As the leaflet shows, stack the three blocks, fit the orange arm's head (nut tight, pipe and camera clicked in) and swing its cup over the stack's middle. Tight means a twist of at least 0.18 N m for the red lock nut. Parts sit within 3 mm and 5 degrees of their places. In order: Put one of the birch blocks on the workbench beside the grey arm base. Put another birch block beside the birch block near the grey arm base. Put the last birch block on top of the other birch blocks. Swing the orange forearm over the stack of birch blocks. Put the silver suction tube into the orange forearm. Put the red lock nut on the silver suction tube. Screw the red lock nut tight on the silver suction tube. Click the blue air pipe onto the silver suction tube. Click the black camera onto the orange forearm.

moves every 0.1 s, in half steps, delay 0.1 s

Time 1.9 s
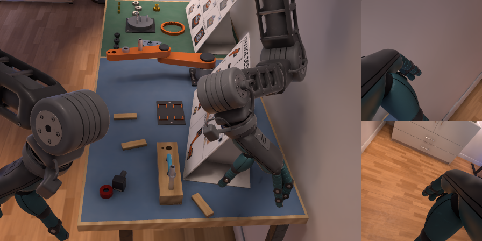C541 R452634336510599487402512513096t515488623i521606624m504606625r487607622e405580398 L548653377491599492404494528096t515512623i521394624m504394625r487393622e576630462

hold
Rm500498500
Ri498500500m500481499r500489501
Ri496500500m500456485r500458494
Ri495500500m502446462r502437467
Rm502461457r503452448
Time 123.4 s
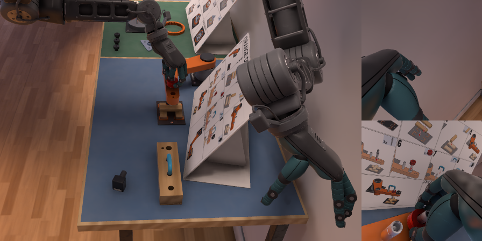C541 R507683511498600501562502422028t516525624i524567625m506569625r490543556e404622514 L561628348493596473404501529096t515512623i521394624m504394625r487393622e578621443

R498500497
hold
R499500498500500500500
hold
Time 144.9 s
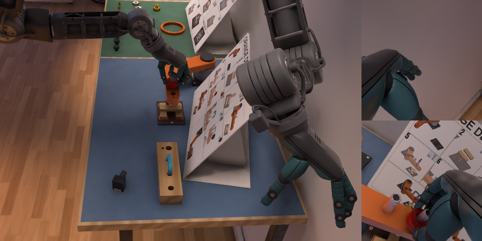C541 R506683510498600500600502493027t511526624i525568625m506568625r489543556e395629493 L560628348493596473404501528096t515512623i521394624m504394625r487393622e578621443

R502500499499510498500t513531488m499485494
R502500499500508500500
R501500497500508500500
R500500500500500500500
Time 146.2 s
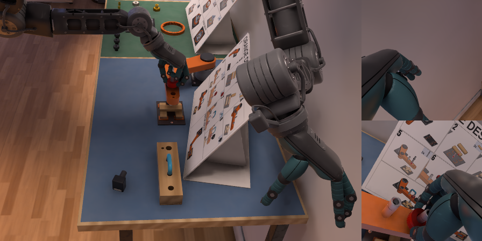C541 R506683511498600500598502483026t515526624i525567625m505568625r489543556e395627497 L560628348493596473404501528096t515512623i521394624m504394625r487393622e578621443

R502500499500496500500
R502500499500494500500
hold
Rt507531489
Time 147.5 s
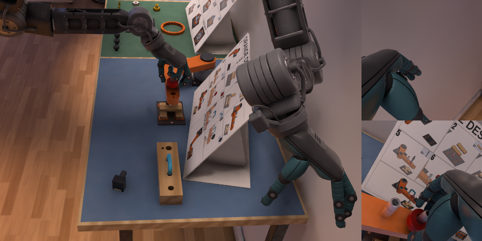C541 R507683511498600500599502484046t516516625i524577626m506576625r490541561e395627497 L560628348493596473404501528096t515512623i521394624m504394625r487393622e578621443

hold
Rt500501500r500500503
hold
hold
hold
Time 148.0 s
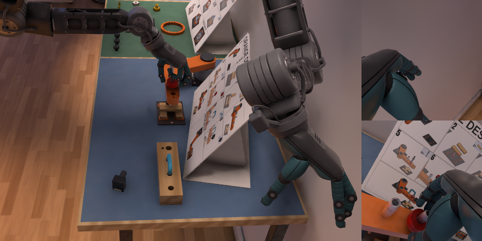C541 R507683511498600500599502484045t515517625i524577626m506577625r490540566e395627497 L560628348493596472404501528096t515512623i521394624m504394625r487393622e578621443

hold
R498500501
hold
R498502501
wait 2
R499476498t500499500i500501500m500502500
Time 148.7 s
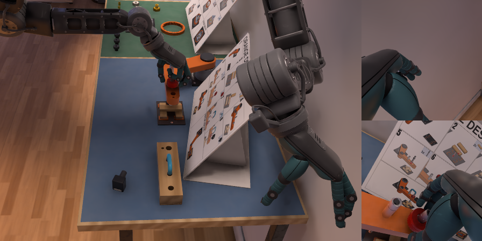C541 R506684511498600500599502484045t515517625i524577626m506577625r490540566e395627497 L560628348493596473404501528096t515512623i521394624m504394625r487393622e578621443

R500452500
R500442500m500501500
R500450500
R500470500
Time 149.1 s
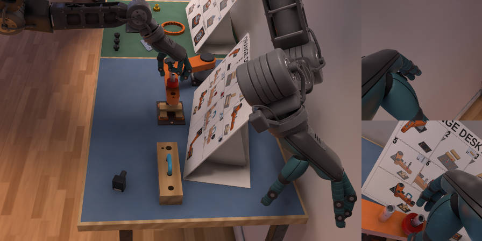C541 R506675511498600500599502484047t515516625i524578626m506578625r490540566e394626499 L560628348493596473404501528096t515512623i521394624m504394625r487393622e578621443

R500488500
hold
hold
hold
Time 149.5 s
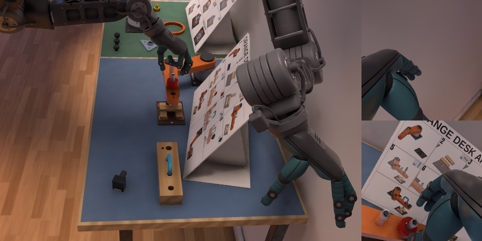C541 R506672511498600500599502484047t515516625i524578626m506578625r490540566e394626499 L560628348493596473404501528096t515512623i521394624m504394625r487393622e578621443

Rt500497501i499504501m500495498
Rt500488501i497513501m499479487
Rt500479500i495521500m499472472
Rt500477498i494521498m500474459
Rt500484497i494513497m501488466
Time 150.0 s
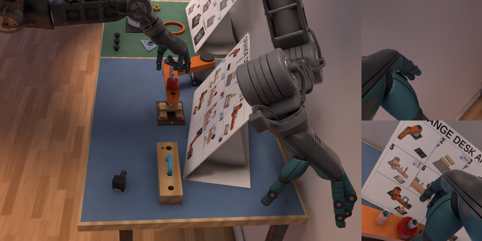C541 R506672511498600500599502484064t515495625i519600626m505548595r490540566e394626499 L560628348493596472404501528096t515512623i521394624m504394625r487393622e578621443

Rm501496481
Rm501499492
hold
R501502495500502500500t500509501i500495501m500500499
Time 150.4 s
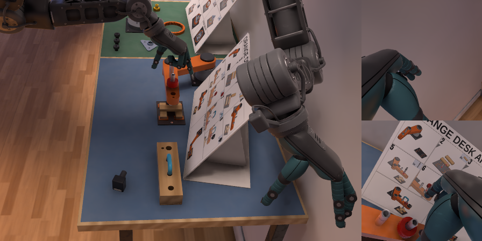C541 R506672511498600500599502484071t515488623i515605624m506543574r490540566e394626499 L560628348493596473404501528096t515512623i521394624m504394625r487393622e578621443

R501510471502514499500i500488501
R500518446502528496500t500508501i500492501
R498522431502536496500t500505500i500495500e492498495
R499524428502538496500t500509501i500493501m500500499r500500499e498500497
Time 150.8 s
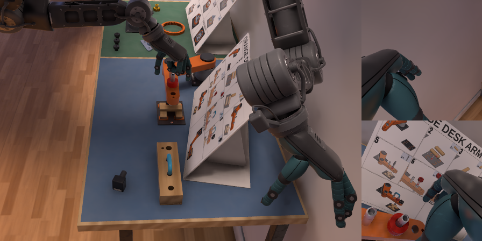C541 R506675502500600502595500468056t515498624i515595625m506544575r490540566e393626499 L560628348493596472404501528096t515512623i521394624m504394625r487393622e578621443

R501524427502538496500t500501500i500499500m500500499r500499500
R499524428504538495500t500499500i500501500m500499500r500500501
R499524428504538495500t500498500m500500501r500500501
R501526427502540496500
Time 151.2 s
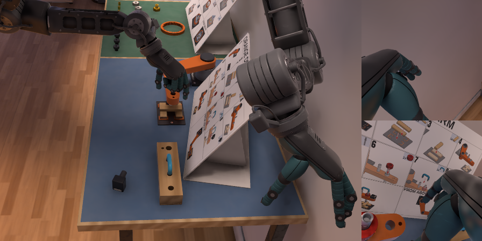C541 R506680487504600504583499444053t515500625i515593626m506543574r490540566e394626499 L560628348493596472404501528096t515512623i521394624m504394625r487393622e578621443

R501524427502540496500
R502522429502538496500e518508503
R499524428502538496500e521510499
R500524426502538496500
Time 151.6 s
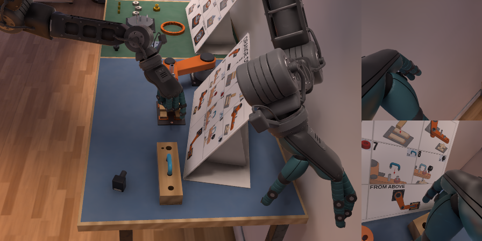C541 R507685472508600504564498423053t515500625i515593626m506544575r490540567e397627500 L560628348493596473404501528096t515512623i521394624m504394625r487393622e578621443

R499524428502538496500
R500524430502538496500
R500524430502538496500
R501524427502538496500
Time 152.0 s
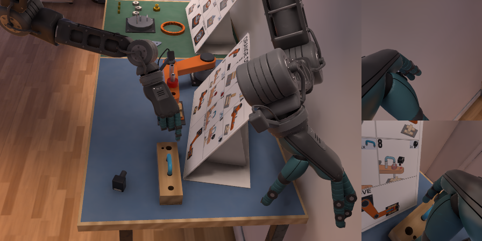C541 R507691456512599503538499408053t515500625i515593626m506544575r490540567e404629502 L560628348493596472404501528096t515512623i521394624m504394625r487393622e578621443

R501524427502538496500e542512496
R500522430502538496500e543512493
R501520439503534498500
R499516452503526498500
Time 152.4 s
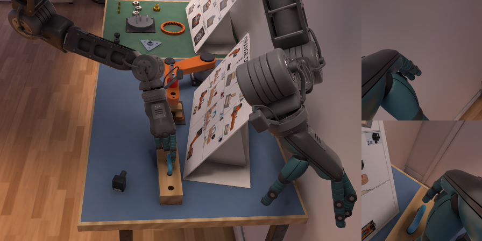C541 R507695444514599502516500401053t515500625i515593626m506544575r490540567e412631501 L560628348493596472404501528096t515512623i521394624m504394625r487393622e578621443

R500508472502514499500
R498502489500506500500
R500500500
hold
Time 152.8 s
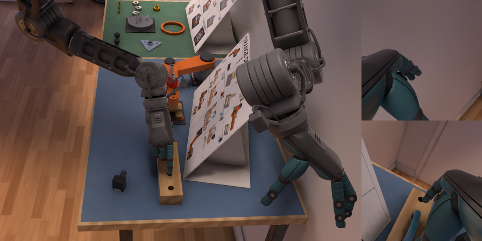C541 R507696440515599502509501400053t515500625i515593626m506544575r490540567e415632501 L560628348493596473404501528096t515512623i521394624m504394625r487393622e578621443

R500502500
R503516501499500498500
R504532502
R504538502
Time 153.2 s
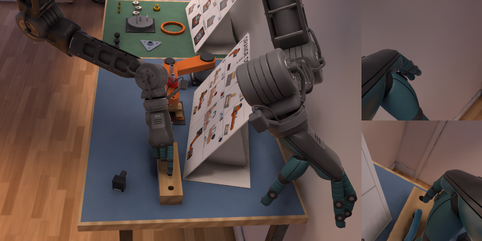C541 R507699440516599501509500400053t515500625i515593626m506544575r490540567e416632500 L560628348493596473404501528096t515512623i521394624m504394625r487393622e578621443

R500530500
R500518500
hold
hold
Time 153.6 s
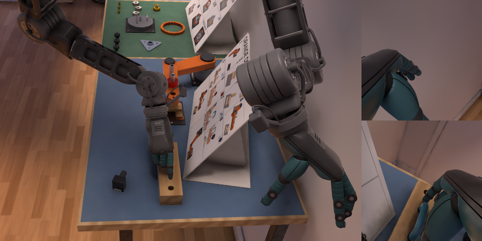C541 R507703440516599501509500400053t515500625i515593626m506544575r490540567e417632500 L560628348493596472404501528096t515512623i521394624m504394625r487393622e578621443

hold
Rt500503500i500496500
hold
Rt500503500i500496500
Rt500503500i500496500
Rt500503500i500496500
